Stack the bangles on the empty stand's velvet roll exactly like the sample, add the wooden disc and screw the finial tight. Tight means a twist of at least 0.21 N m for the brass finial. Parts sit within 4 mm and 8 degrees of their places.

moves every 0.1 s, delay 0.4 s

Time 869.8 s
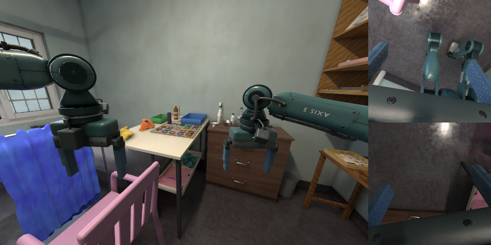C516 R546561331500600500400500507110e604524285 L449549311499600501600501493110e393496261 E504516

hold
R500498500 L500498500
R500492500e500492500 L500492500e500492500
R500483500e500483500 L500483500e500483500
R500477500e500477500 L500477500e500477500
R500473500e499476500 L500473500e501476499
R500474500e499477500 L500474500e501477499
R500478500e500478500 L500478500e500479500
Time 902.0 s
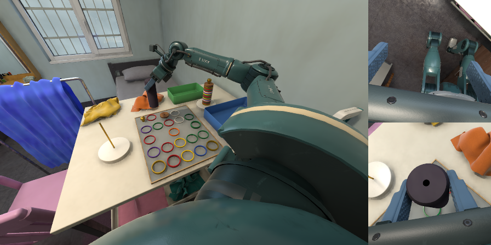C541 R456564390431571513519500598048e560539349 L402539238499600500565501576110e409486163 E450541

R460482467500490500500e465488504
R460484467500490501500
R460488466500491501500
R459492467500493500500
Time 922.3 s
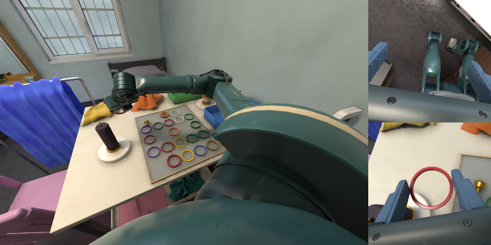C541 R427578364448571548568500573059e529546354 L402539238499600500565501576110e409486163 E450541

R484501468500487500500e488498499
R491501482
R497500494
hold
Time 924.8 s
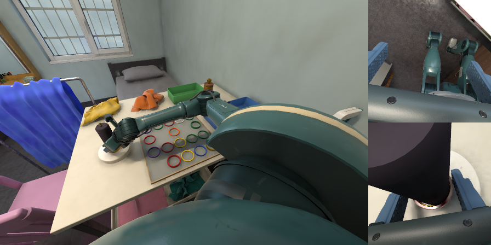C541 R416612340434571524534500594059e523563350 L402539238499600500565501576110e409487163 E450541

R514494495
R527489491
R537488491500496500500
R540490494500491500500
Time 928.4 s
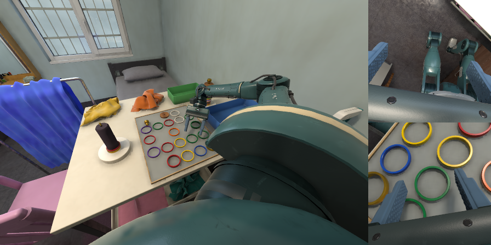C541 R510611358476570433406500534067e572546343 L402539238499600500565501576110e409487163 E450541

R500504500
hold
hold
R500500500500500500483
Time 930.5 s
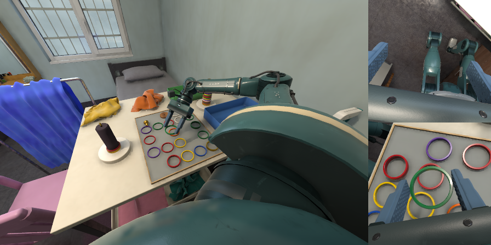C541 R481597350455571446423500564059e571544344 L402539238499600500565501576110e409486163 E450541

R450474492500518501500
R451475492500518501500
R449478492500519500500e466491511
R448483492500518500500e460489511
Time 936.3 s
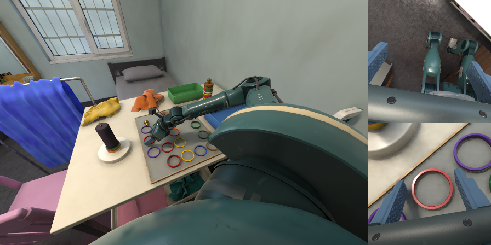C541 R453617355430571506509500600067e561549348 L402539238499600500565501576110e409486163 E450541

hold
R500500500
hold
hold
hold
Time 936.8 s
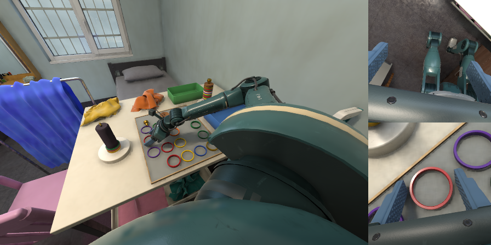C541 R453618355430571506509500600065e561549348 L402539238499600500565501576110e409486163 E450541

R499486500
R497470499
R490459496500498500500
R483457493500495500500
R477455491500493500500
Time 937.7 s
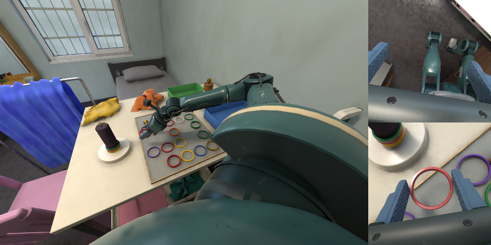C541 R450606354429571505507500600059e561546349 L402539238499600500565501576110e409486163 E450541

R466466486500493500500
R460477484500493500500
R457486483500494501500
R463495485500496501500
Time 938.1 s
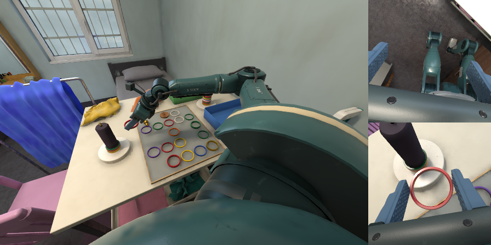C541 R440587349429571498497500600059e553542351 L402539238499600500565501576110e409486163 E450541

R473499489500498501500
R485501494
hold
R500500500500500500500
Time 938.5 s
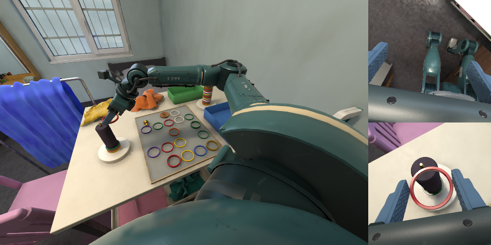C541 R425575343430571490486500599059e536539354 L402539238499600500565501576110e409486163 E450541

hold
R500502500
R500510501
R501520501
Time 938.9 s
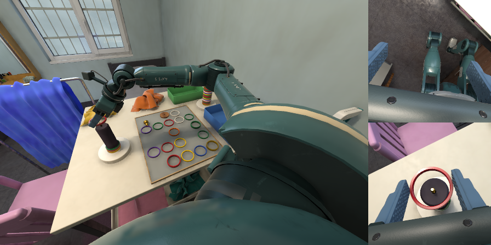C541 R415574339430570488483500599059e529539354 L402539238499600500565501576110e409486163 E450541

R501523500
R500523500
R500528500e500506500
R500535500e497510499
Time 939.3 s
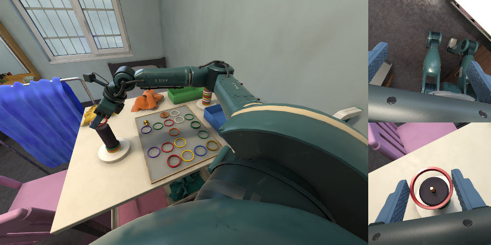C541 R415577339430571488483500599059e529539354 L402539238499600500565501576110e409486163 E450541

R500539500e498514499 Le500500500
R501540500
R501536500
R500527500
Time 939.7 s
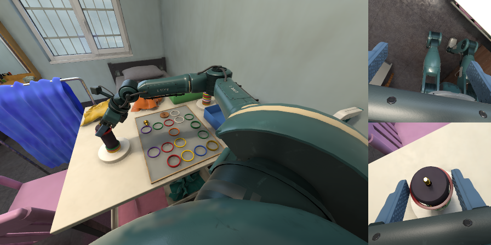C541 R416588339430571488483500599059e529543354 L402539238499600500565501576110e409486163 E450541

R500520500
R500513500
R500506500
R500502500
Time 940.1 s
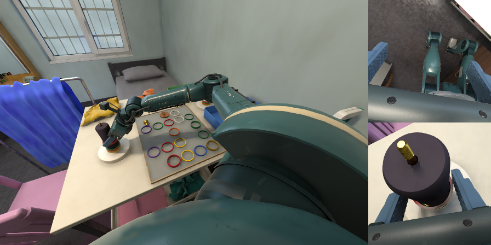C541 R416603339430570488483500599059e528549353 L402539238499600500565501576110e409487163 E450541

hold
hold
R500500500500500500515
R500500500500500500508
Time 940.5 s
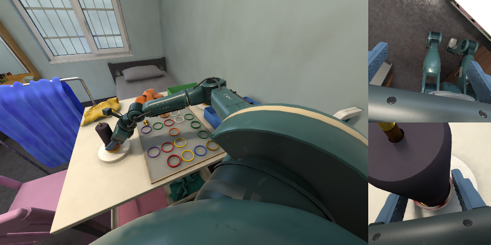C541 R416608339430570488483500599059e527552353 L402539238499600500565501576110e409486163 E450541

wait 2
R509499502
R525496505
R539495512500501500500
R545496522500503500500
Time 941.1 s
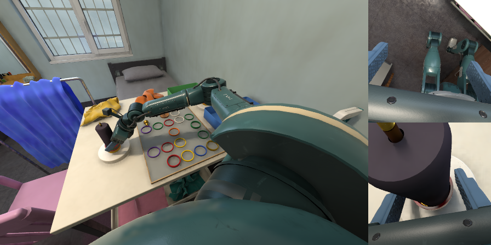C541 R416608339430570488483500599067e527552353 L402539238499600500565501576110e409486163 E450541

R544498533500505499500
R540500541500507499500
R538502545499509500500
R537502546500509500500e528493493
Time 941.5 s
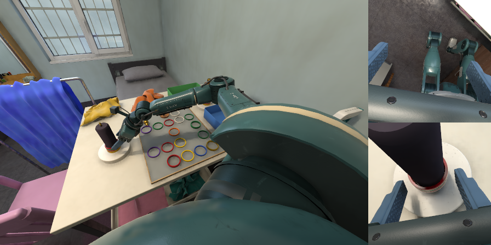C541 R425607341430570489484500599067e536551353 L402539238499600500565501576110e409487163 E450541

R536501546500509500500
R536501546500509500500
R537503545500509500500
R537502546500509500500
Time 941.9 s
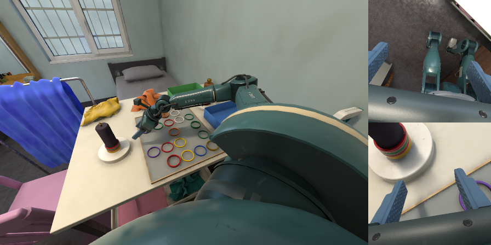C541 R442607358429571496494500600067e553549351 L402539238499600500565501576110e409487163 E450541

R537502546500509500500
R537502546500509499500
R537503546500508499500
R536505545500507500500
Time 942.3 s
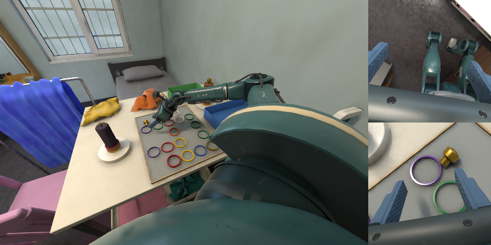C541 R455607375429571504505500600067e563547347 L402539238499600500565501576110e409487163 E450541

R533506541501506500500
R527505532501504500500
R518504521500503500500
hold
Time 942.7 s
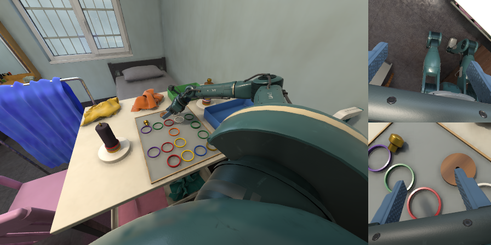C541 R473608397431571513519501598067e568546345 L402539238499600500565501576110e409487163 E450541

R501501502
hold
hold
R495509501
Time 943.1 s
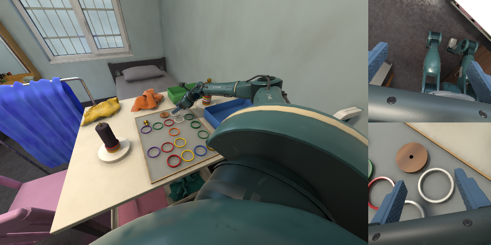C541 R484610411431570518526500597067e568548345 L402539238499600500565501576110e409486163 E450541

R490516501
R492519501
R497515501
R500509500
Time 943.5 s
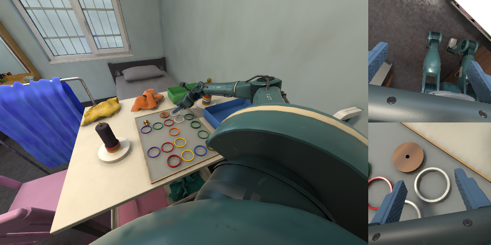C541 R485611411432571519526500596067e567548346 L402539238499600500565501576110e409487163 E450541

hold
R500501500
hold
R500500500500500500483
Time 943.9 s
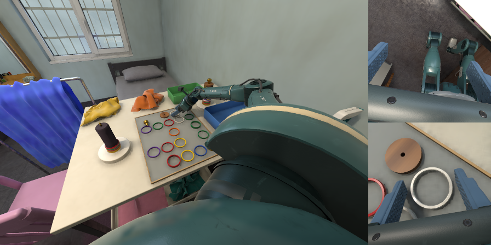C541 R482618412432571518526500596067e564551347 L402539238499600500565501576110e409486163 E450541

hold
hold
hold
hold
hold
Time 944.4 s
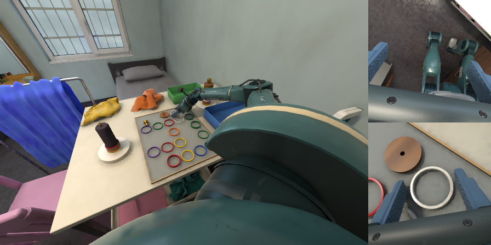C541 R482618411432571518526500596064e563551347 L402539238499600500565501576110e409486163 E450541

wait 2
R498484498
R494469493500499500500
R483465481500496500500e507484499
R471471469500493500500
R465474464500493500500
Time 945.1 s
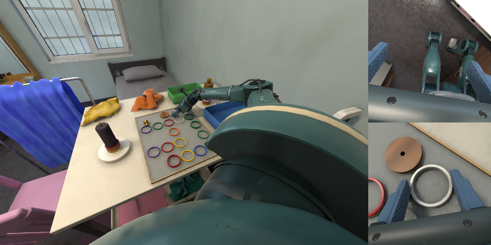C541 R482618411432571518526500596057e563551347 L402539238499600500565501576110e409486163 E450541

R465475462500493500500
R465475462500492500500
R464475461499492500500
R464475461499492500500
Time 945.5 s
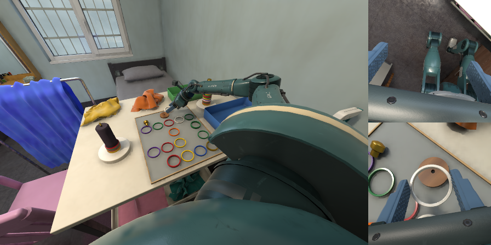C541 R473604402431571514520500598057e566546346 L402539238499600500565501576110e409487163 E450541

R464475461500492500500
R465475462500493500500
R465475462500493501500e480492508
R465476462500492501500
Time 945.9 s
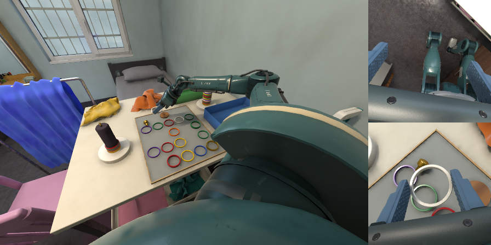C541 R458594386430571506509500600057e564544347 L402539238499600500565501576110e409487163 E450541

R464476461499492500500
R464479460499492500500
R464482460500493500500
R463488459500494500500
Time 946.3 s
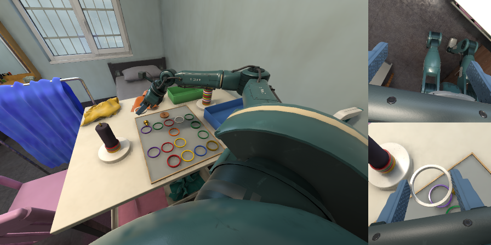C541 R446584371429571500500500600057e557542350 L402539238499600500565501576110e409487163 E450541

R463493460500495500500
R468498466500497501500
R476500475500498501500e477495500
R488501486
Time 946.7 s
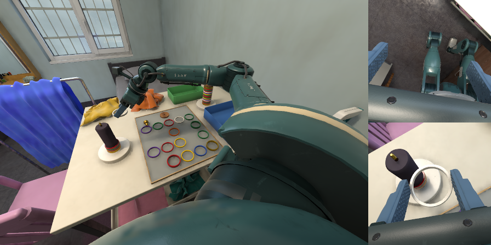C541 R429575352430571491488500599057e544540353 L402539238499600500565501576110e409486163 E450541

R496500495
hold
hold
R500512500
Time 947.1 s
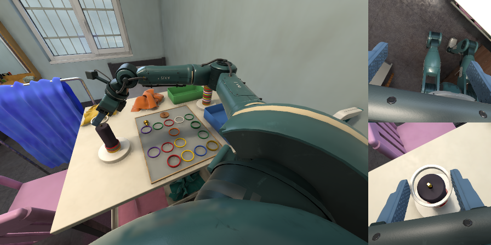C541 R417574340430571488483500599057e531538354 L402539238499600500565501576110e409486163 E450541

R501524500
R501529500
R500528500
R500535500
R500543500
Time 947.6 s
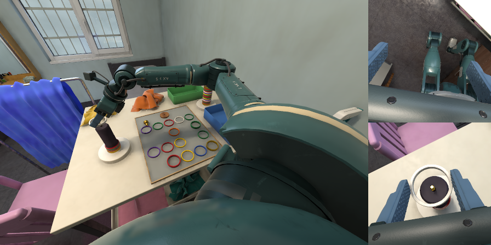C541 R416576339430571488483500599057e530538354 L402539238499600500565501576110e409487163 E450541

R501544500
R500538500
R500527500
R500517500
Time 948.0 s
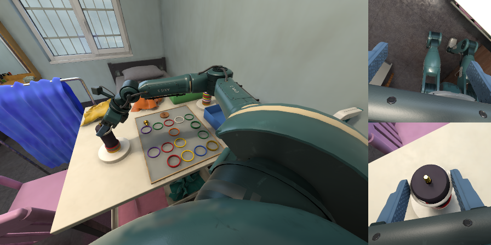C541 R416589339430571488483500599057e529544354 L402539238499600500565501576110e409487163 E450541

R501508501
Re498498500
R500501500
hold
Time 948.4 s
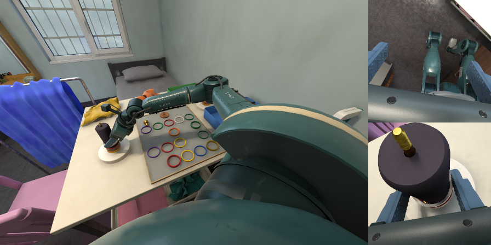C541 R416605339430570488483500599057e528551353 L402539238499600500565501576110e409487163 E450541

hold
R500501500500500499514
R500501500500500499510
hold
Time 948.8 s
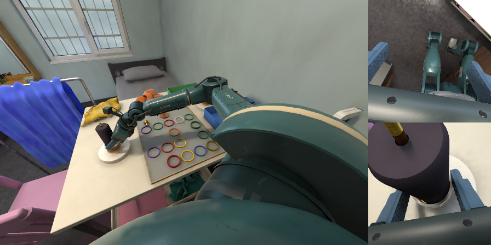C541 R416607339430570488483500599057e528551353 L402539238499600500565501576110e409487163 E450541

hold
R503499500
R516497502
R532496505
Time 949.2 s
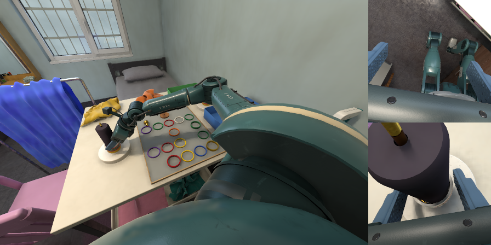C541 R416607339431571488483500599068e528551353 L402540238499600500565501576110e409487163 E450541

R545497504
R552500500
R555505496
R556508493500499500500
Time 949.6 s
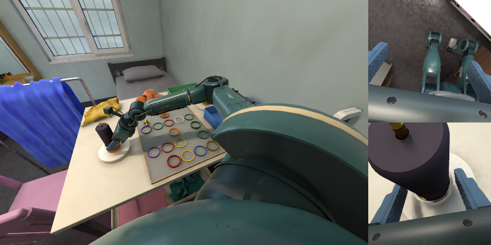C541 R419607339431571488483500599067e530550353 L402540238499600500565501576110e409487163 E450541

R555509491
R553509492
R544508493
R533506494
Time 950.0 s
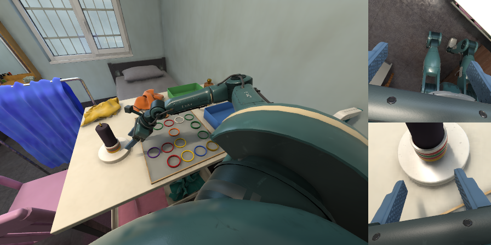C541 R437606340430571488484500599067e551549351 L402539238499600500565501576110e409487163 E450541

R518504496
hold
hold
R500500501
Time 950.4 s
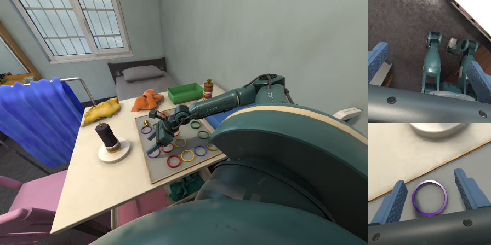C541 R460610337430571488483500599067e571546344 L402539238499600500565500576110e409487163 E450541

hold
hold
R493508499
R487515498
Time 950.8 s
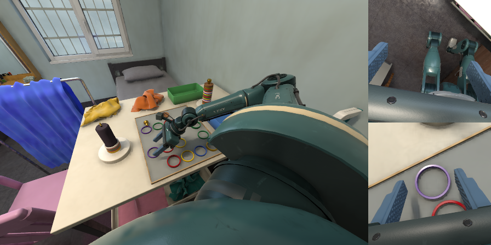C541 R466611336430571488483500599067e575545342 L402539238499600500565501576110e409487163 E450541

R489518498
R496515499
R500510500
hold
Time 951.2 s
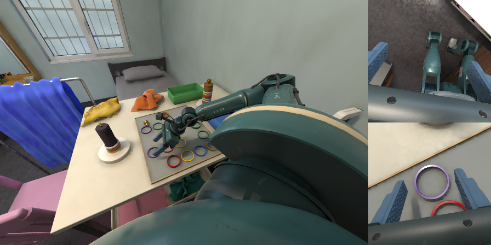C541 R466611336430571488483500599067e573545342 L402539238499600500565501576110e409487163 E450541

hold
R500500500
R500500500500500500483
hold
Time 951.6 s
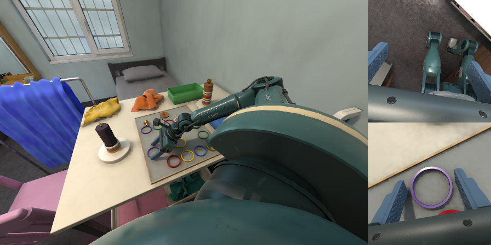C541 R462618335430571488483500598067e569548345 L402539238499600500565501576110e409487163 E450541

hold
hold
hold
hold
R500500500500500500504
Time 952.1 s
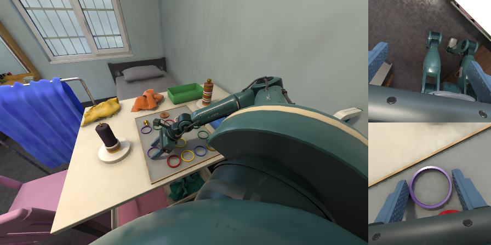C541 R462619335430571488483500598058e569548345 L402539238499600500565501576110e409487163 E450541

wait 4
R499485500
R495469500
R486459501
R476457502
R469455502e479492512
R468456502
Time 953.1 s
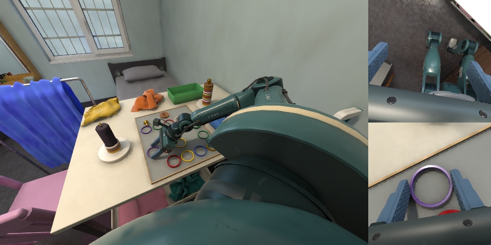C541 R462617335430571488483500599057e570547344 L402539238499600500565501576110e409487163 E450541

R468456503
R467458503
R463461504
R459467503
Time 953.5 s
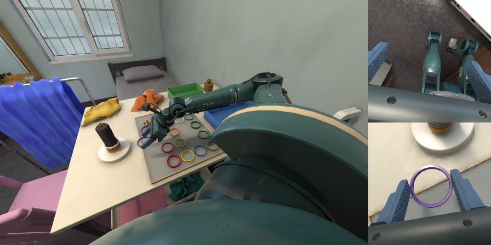C541 R454598336431571487483501598057e566544347 L402539238499600500565501576110e409487163 E450541

R454476504500501501500
R452485504
R458494504
R468500503
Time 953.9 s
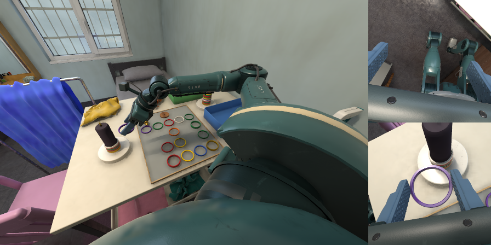C541 R441582337431571487482500598057e552540351 L402539238499600500565501576110e409486163 E450541

R483502502
hold
hold
hold
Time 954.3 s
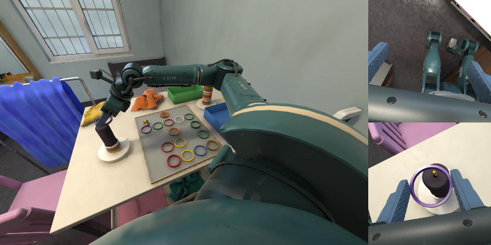C541 R420573338431571488483501599057e534538354 L402539238499600500565501576110e409486163 E450541

R501512500
R501524500
R501528500e500507500
R500527500
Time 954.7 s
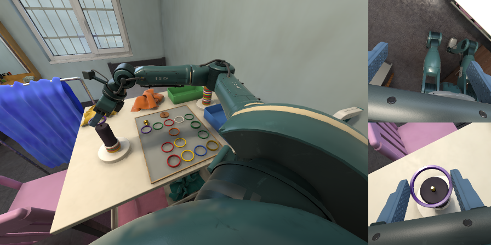C541 R416573339430571488483500599057e529539354 L402539238499600500565501576110e409486163 E450541

R500532500
R500540500
R501541501
R501537500
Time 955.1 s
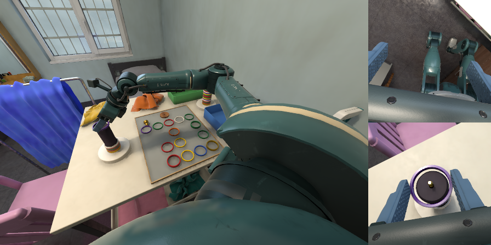C541 R416581339430571488483500599057e530541354 L402539238499600500565501576110e409486163 E450541

R500526500
R500516500
R500507501
hold
